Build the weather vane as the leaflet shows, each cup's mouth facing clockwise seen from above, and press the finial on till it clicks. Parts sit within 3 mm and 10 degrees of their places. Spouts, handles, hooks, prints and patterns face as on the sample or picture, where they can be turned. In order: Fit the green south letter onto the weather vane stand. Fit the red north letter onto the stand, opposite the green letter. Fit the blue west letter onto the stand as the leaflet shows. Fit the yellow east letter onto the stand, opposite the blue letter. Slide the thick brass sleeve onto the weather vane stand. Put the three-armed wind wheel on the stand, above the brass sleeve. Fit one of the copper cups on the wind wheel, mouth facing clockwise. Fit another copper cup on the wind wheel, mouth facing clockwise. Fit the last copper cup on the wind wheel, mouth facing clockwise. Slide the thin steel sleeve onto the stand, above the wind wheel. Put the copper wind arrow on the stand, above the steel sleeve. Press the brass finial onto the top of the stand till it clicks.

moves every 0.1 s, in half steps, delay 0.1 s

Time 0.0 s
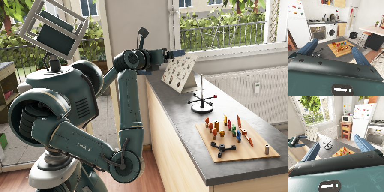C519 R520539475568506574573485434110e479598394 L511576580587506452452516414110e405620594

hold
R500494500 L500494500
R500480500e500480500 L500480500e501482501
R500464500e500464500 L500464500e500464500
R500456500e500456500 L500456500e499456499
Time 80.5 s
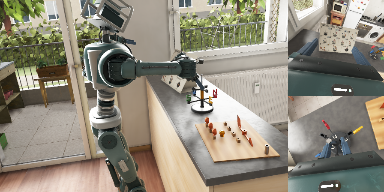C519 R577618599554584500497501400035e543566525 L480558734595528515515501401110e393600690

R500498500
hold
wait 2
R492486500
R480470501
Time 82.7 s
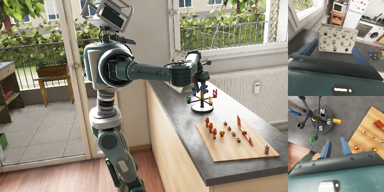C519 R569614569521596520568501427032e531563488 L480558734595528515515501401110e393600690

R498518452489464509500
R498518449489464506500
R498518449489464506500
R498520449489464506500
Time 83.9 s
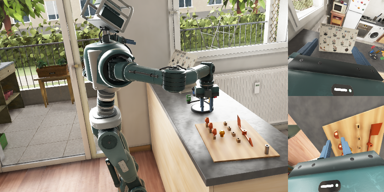C519 R569629538500600501600500498032e523565478 L480558734595528515515501401110e393600690

R500516497
hold
hold
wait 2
R502514504501498499500
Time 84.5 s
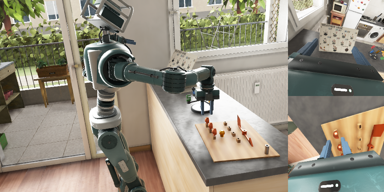C519 R569632537499600500600501500032e523566478 L480558734595528515515501401110e393600690

R500530506501494499500
R500538506499492499500
R500538506499494499500
R499536504
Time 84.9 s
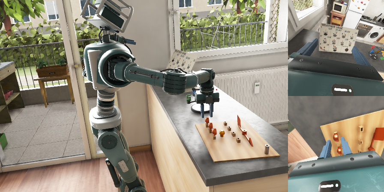C519 R569636538500600500600500503032e524568479 L480558734595528515515501401110e393600690

R500532503
R500528500
R500524500
R500514500
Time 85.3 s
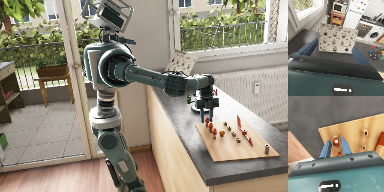C519 R569644538501600500600499505032e524571480 L480558734595528515515501401110e393600690

hold
R500500500
R500500500500500500468
hold
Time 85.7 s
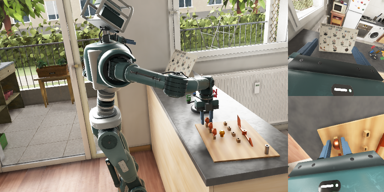C519 R568646538501600500600499505032e525571480 L480558734595528515515501401110e393600690

hold
hold
hold
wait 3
R500486500
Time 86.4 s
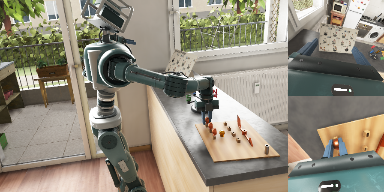C519 R569646538501600500600499505017e525571480 L480558734595528515515501401110e393600690

R503470503500502500500
R513454515500508500500
R528446531500512500500
R540440548500518500500
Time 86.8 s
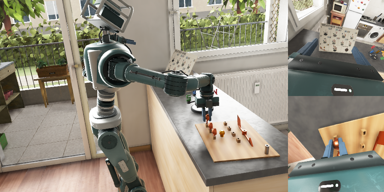C519 R570640539501600500600499502017e525570481 L480558734595528515515501401110e393600690

R549438559500524500500e543476559
R551438569499528499500
R548440575499528499500
R541448582500526500500
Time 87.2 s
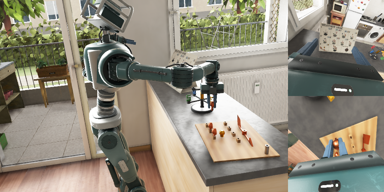C519 R579627551500600500599500486017e534565492 L480558734595528515515501401110e393600690

R536452588501526499500
R528458594501528499500
R523464595500528500500
R518468598500526500500
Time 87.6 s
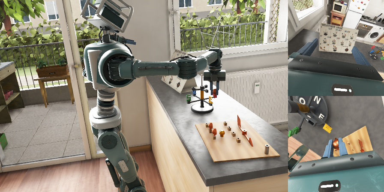C519 R587618567500600500595500469017e541561511 L480558734595528515515501401110e393600690

R514468597499526499500
R504470596500526497500
R492472591501526499500
R473476576501524499500
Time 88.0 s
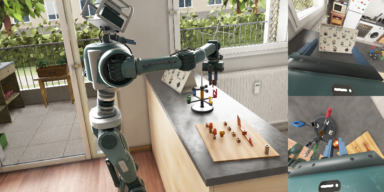C519 R590611591500600499586500449017e543558532 L480558734595528515515501401110e393600690

R458480560500522500500
R463496542500516500500
R481510529500510500500
R494518516
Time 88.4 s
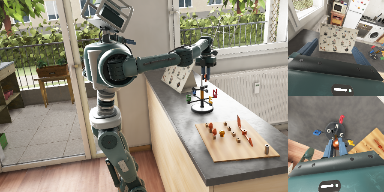C519 R583607604500600500577500436017e542556541 L480558734595528515515501401110e393600690

R500518506
R501512501
hold
hold
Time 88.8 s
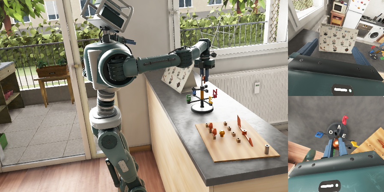C519 R582610606500600500575500434017e542558543 L480558734595528515515501401110e393600690

hold
hold
R507504504
R512508508
R512508511
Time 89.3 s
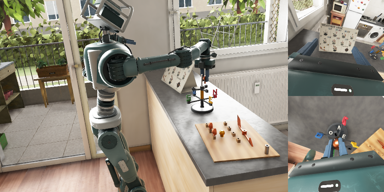C519 R583611607500600500575500434017e542558544 L480558734595528515515501401110e393600690

R509506508
R506508505
R501510501
R500512500
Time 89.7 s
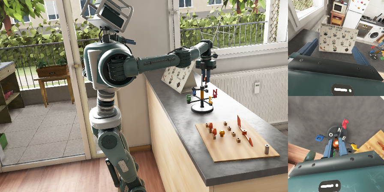C519 R585612608500600499575500434017e541559547 L480558734595528515515501401110e393600690

R500512500
R500512500
R500514500
R500514500
